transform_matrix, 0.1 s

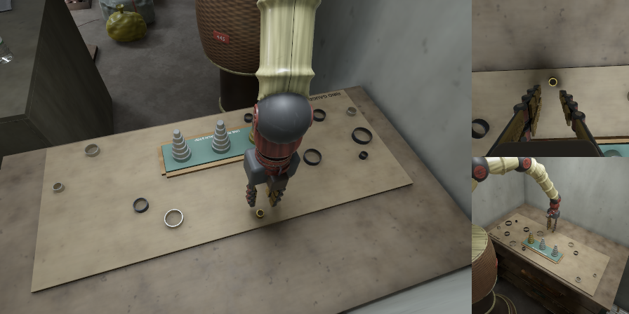R 614 372 70, -1 -1 -100, 73 -68 0, 35. Camera 887 446 635, -50 -27 -83, -51 86 3
matrix: 0.681 0.732 -0.009 0.614 0.732 -0.681 -0.006 0.372 -0.011 -0.002 -1.000 0.070; gripper: 0.035

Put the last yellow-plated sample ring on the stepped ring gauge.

matrix: 0.681 0.732 0.002 0.631 0.732 -0.681 0.001 0.382 0.002 0.001 -1.000 0.055
